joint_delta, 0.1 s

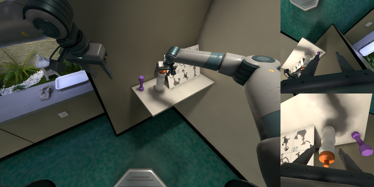R joints 88 31 -97 84 66 -64 55, 807 -174 1008, 47 4 -88, -9 100 0, 95. L joints 105 44 -75 134 -90 97 -99, 509 170 1227, 42 -7 -91, 16 99 0, 69. Torso joints 781. Base. Head 0 47. Camera 136 0 1506, 68 0 -73, 0 -100 0

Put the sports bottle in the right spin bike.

R496497498493497507498500 B500500500
